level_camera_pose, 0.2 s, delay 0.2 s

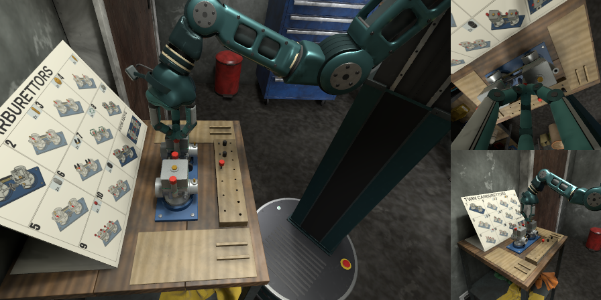R -83 374 409, 0 100 0, 81 0 59, 0, tips 0 -7 153, 7 4 153, -5 3 152. Base. Camera 520, 5 72 69, 100 -8 0
R479593352500600500581500559000t500500500i500500500m500500500 B500500500

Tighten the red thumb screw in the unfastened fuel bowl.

R479592352500600500576500564005t500515492i483490489m516491490
